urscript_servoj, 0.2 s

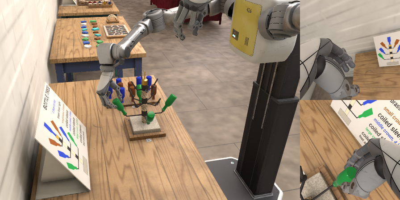R joints 72 25 -75 66 86 -62 29, 702 -1 921, -49 3 -87, 77 49 -41, 26, tips 15 29 134, 26 71 135, 7 71 135, -12 47 60. L joints 104 102 -75 109 -89 80 -120, 529 384 1345, 7 -16 -99, -91 -42 0, 39, tips 14 -23 134, 26 -78 136, 7 -78 136, -11 -43 71. Torso joints 811. Base. Camera 825 1168 1577, -20 -85 -48, -97 22 1
servoj([1.2617, 0.4302, -1.3072, 1.1561, 1.5068, -1.0868, 0.4985]) # right
rq_move(191) # right
set_thumb([0.015, 0.029, 0.134]) # right
set_index([0.026, 0.071, 0.135]) # right
set_middle([0.007, 0.071, 0.135]) # right
set_ring([-0.012, 0.047, 0.060]) # right
servoj([1.8210, 1.7728, -1.3173, 1.9095, -1.5594, 1.3977, -2.0863]) # left
rq_move(159) # left
set_thumb([0.014, -0.023, 0.134]) # left
set_index([0.026, -0.078, 0.136]) # left
set_middle([0.007, -0.078, 0.136]) # left
set_ring([-0.011, -0.043, 0.071]) # left
set_torso([0.811])
set_base([0.000, 0.000, 0.0000])

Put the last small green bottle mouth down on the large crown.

servoj([1.2629, 0.4302, -1.3056, 1.1538, 1.5085, -1.0889, 0.4966]) # right
rq_move(188) # right
set_thumb([0.015, 0.028, 0.134]) # right
set_index([0.025, 0.072, 0.135]) # right
set_middle([0.007, 0.071, 0.136]) # right
set_ring([-0.011, 0.046, 0.060]) # right
set_ring([-0.011, -0.044, 0.071]) # left
set_base([0.000, 0.000, 0.0003])
